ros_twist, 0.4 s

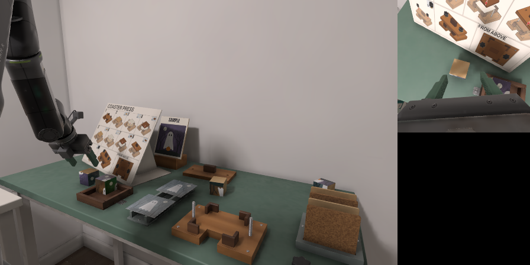R 515 346 93, 53 17 -83, 36 -93 4, 72. Base. Camera 12 -379 366, 86 47 -20, 48 -88 1

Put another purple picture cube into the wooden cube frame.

twist: {linear: {x: -0.038, y: 0.026, z: -0.007}, angular: {x: 0.13, y: -0.30, z: -0.64}}
gripper: {position: 0.072}
cmd_vel: {linear: {x: 0.000, y: 0.000}, angular: {z: 0.000}}
